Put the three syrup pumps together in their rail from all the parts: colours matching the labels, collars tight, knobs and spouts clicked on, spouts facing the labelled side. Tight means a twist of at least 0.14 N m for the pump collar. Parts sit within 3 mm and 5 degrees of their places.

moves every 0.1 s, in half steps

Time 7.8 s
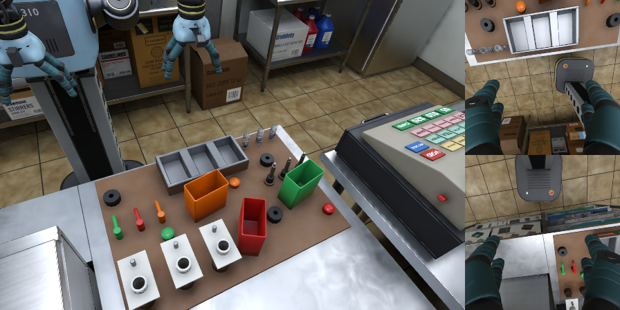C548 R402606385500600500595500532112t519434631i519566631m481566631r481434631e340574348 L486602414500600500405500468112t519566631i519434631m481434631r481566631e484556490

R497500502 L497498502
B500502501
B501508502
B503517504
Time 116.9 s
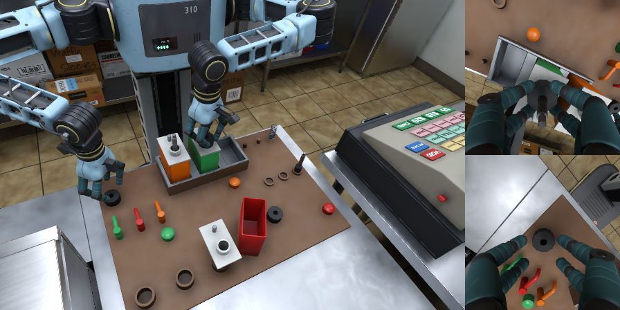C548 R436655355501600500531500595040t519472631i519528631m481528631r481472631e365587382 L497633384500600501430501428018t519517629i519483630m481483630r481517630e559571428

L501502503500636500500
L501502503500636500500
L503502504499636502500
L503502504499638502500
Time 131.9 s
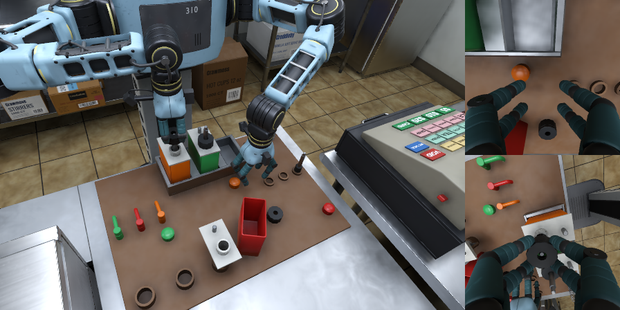C548 R478623375503600501478500598018t519482629i519517629m481517630r481482629e401577362 L531656373501600500589499546044t519530631i519470631m481471631r481530631e567573434

R499514502500470500500i502464477m502467482r502537477e500500500
R499510502500458500500i502464477m502467482r502537477e498504499
R499508502500454500500i502464477m502467482r502537477e498504499
R499508502500454500500i502464477m502467482r502537477e503506499
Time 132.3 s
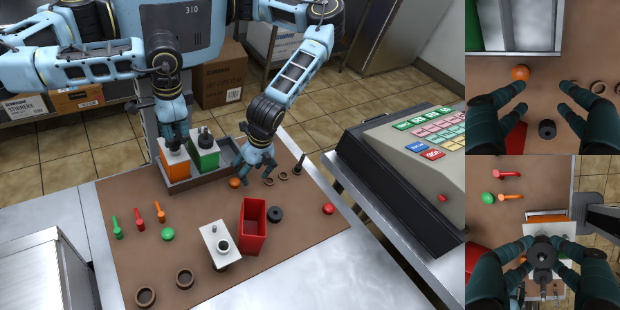C548 R477625374502600502455499589018t519482629i519517629m481517630r481482629e401577362 L531656373501600500589499546044t519530631i519470631m481471631r481530631e567573434

R501506503498454499500i502464477m502467482r502537477
R501506503498454499500i502464477m502467482r502537477
R499508502500456500500i502464477m502467482r502537477
R500506500500470500500i502464477m502467482r502537477
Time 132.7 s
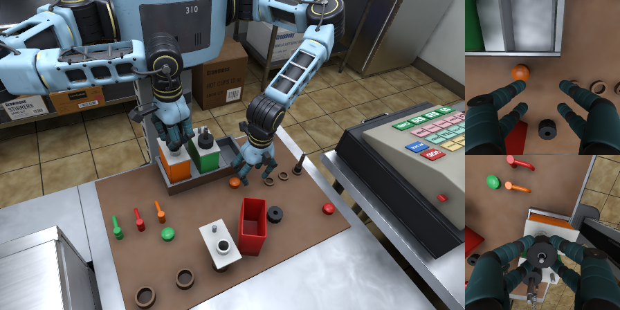C548 R478627374502600502433500574018t519482629i519517629m481517630r481482629e401578362 L531656373501600500589499546044t519530631i519470631m481471631r481530631e567573434

R499502502500484500500i502464477m502467482r502537477
Ri502464477m502467482r502537477
Ri502464477m502467482r502537477
Ri502464477m502467482r502537477
Ri502464477m502467482r502537477
R500502500i502464477m502467482r502537477
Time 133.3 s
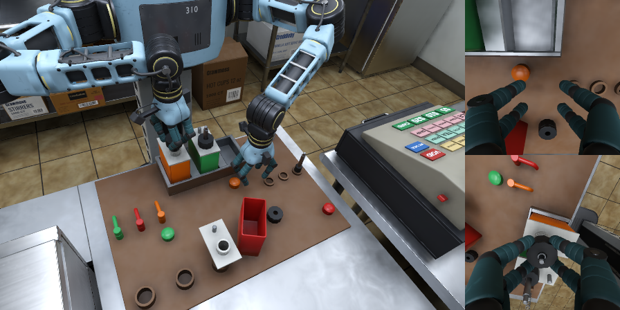C548 R477627374502600502430500571018t519482629i519517629m481517630r481482629e401579362 L531656373501600500589499546044t519530631i519470631m481471631r481530631e567573434

R500506500i502464477m502467482r502537477
R499512502i502464477m502467482r502537477
R499514502i502464477m502467482r502537477
R499512502500492500500i502464477m502467482r502537476
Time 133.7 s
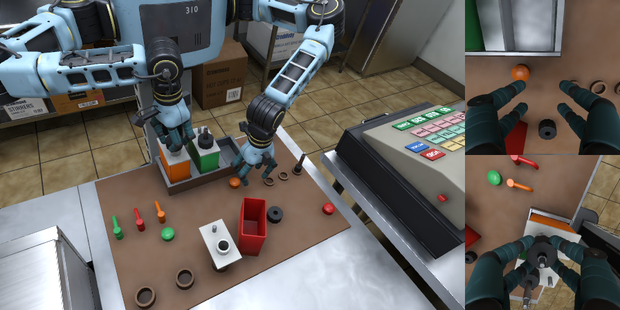C548 R478629374502600502430500572018t519482629i519517629m481517630r481482629e401580362 L531656373501600500589499546044t519530631i519470631m481471631r481530631e567573434

R499510502500476500500i502464477m502467482r502537476
R499510502500464500500i502464477m502467482r502537476
R501508503498456499500i502464477m502467482r502537476
R501508503498454499500i502464477m502467482r502537476
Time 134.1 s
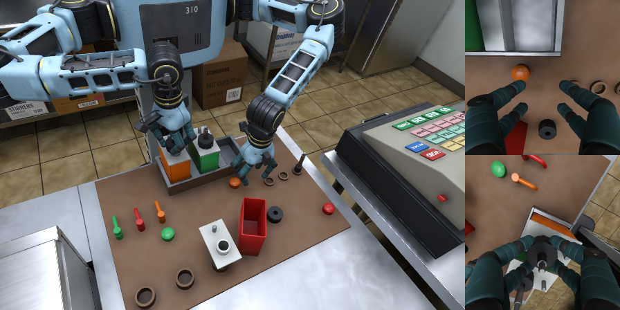C548 R477631374501600503419500558018t519482629i519517629m481517630r481482629e401581362 L531656373501600500589499546044t519530631i519470631m481471631r481530631e567573434

R501506503498454499500i502464477m502467482r502537476
R499506502500462500500i502464477m502467482r502537476
R499506502500476500500i502464477m502467482r502537476
R500506500i502464477m502467482r502537476
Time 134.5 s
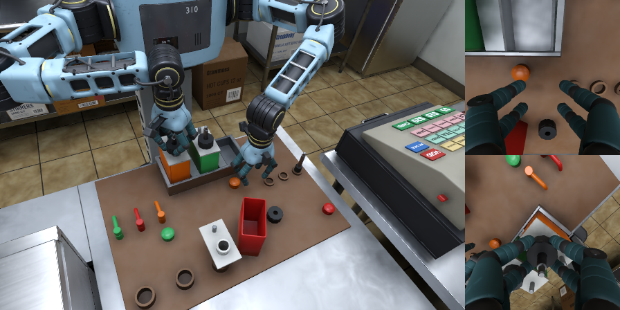C548 R478632374501600503407500538018t519482629i519517629m481517630r481482629e402582361 L531656373501600500589499546044t519530631i519470631m481471631r481530631e567573434

R502506501i502464477m502467482r502537476e504494500
R501504503500516500500i502464477m502467482r502537476
R501502503500544500500i502464477m502467482r502537476
R499502502500578500500i502464477m502467482r502537476
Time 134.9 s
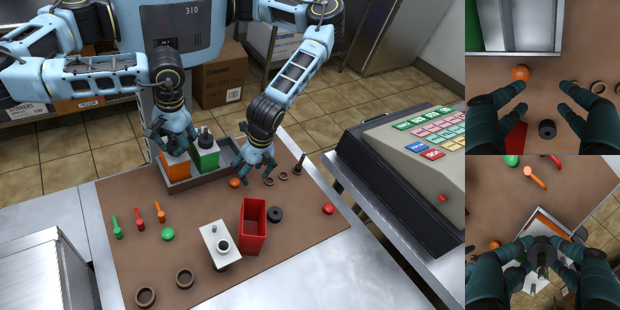C548 R478633374501600502411500545018t519482629i519517629m481517630r481482629e402581361 L531656373501600500589499546044t519530631i519470631m481471631r481530631e567573434

R498502504500606500500i502464477m502467482r502537476
R498502504500626500500i502464477m502467482r502537476
R498502504500634500500i502464477m502467482r502537476e497496501
R498502504501636498500i502464477m502467482r502537476
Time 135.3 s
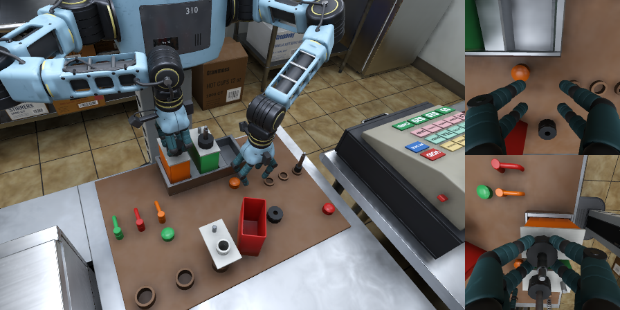C548 R478633374502600501459500591018t519482629i519517629m481517630r481482629e401581362 L531656373501600500589499546044t519530631i519470631m481471631r481530631e567573434

R500502504501636498500i502464477m502467482r502537476
R500502504501636498500i502464477m502467482r502537476e500496500
R500502504500638500500i502464477m502467482r502537476
R500502504500638500500i502464477m502467482r502537476
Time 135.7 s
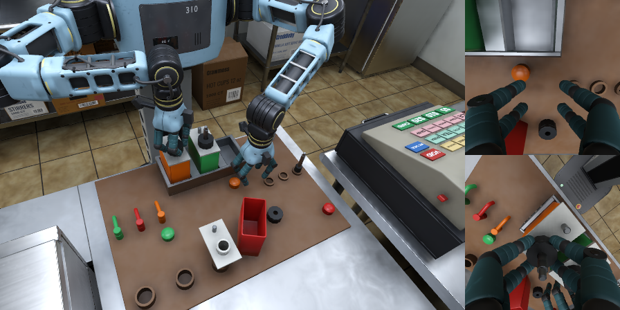C548 R478633374503600499537500593018t519482629i519517629m481517630r481482629e401580362 L531656373501600500589499546044t519530631i519470631m481471631r481530631e567573434

R501502503500636500500i502464477m502467482r502537476e507494499
R501502503500636500500i502464477m502467482r502537476
R501502503500636500500t499520491i502464477m502467482r502537476
R501502503500636500500i502464477m502467482r502537476
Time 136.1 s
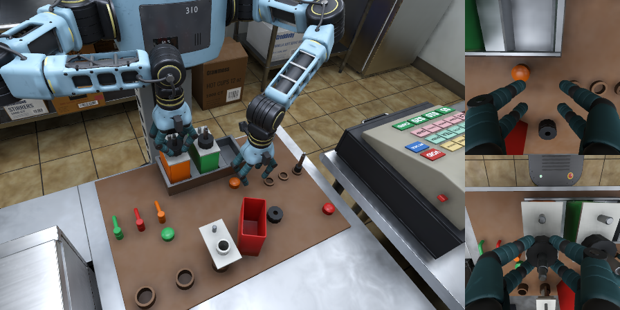C548 R478633374501600498589500546018t519482629i519517629m481517630r481482629e402579361 L531656373501600500589499546044t519530631i519470631m481471631r481530631e567573434

R501502503500636500500i502464477m502467482r502537476e505494498
R501502503500636500500i502464477m502467482r502537476
R501500503500636500500i502464477m502467482r502537476
R501500503500636500500i502464477m502467482r502537476
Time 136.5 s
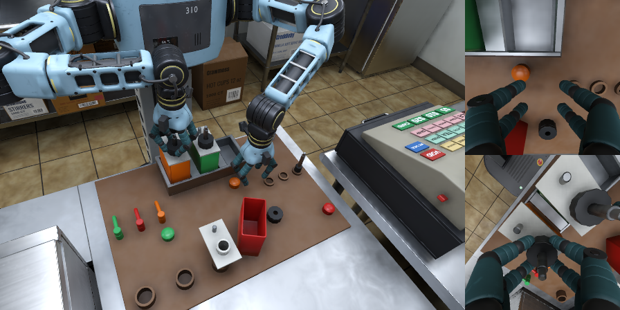C548 R478633374499600498591500458018t519482629i519517629m481517630r481482629e404578361 L531656373501600500589499546044t519530631i519470631m481471631r481530631e567573434

R499502502500636500500i502464477m502467482r502537476e503496499
R499502502500636500500i502464477m502467482r502537476
R500500500500636500500i502464477m502467482r502537476
R500500500500636500500i502464477m502467482r502537476
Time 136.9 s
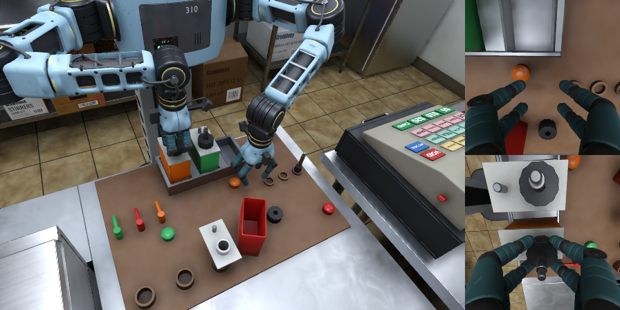C548 R478633374498600499532500405018t519482629i519517629m481517630r481482629e404578361 L531656373501600500589499546044t519530631i519470631m481471631r481530631e567573434

R500500500500636500500i502464477m502467482r502537476e502492501
R499500502500636500500i502464477m503467482r502537476
R499500502500634500500i502464477m503467482r502537476
R499500502500626500500i502464476m503467482r502537476
